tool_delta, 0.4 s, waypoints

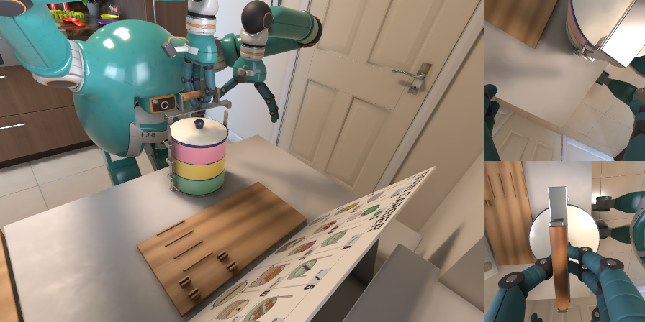R -72 240 574, 1 100 0, -65 0 76, 4, tips 0 -13 146, 12 8 146, -12 8 147. L 43 299 672, 0 100 -1, -94 0 34, 126, tips 0 91 135, 12 -90 136, -12 -91 136. Camera 1283, 7 57 82, 99 -12 0

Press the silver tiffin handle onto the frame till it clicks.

R497502513500502499496t500533479i500476486m500476485 Lt500500500i500499499m500500500
